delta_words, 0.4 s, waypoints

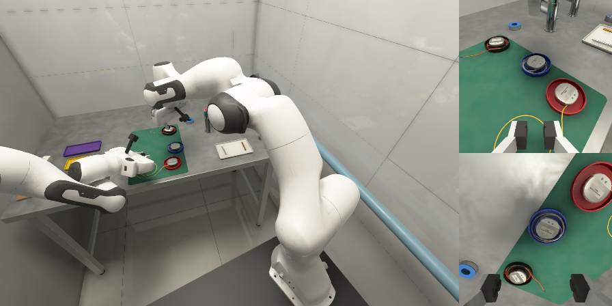R -269 569 845, 0 100 0, -63 0 -77, 70. L -377 621 664, 44 45 78, 87 0 -49, 16. Camera 719, 0 67 74, 100 0 0

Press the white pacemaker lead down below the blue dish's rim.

done
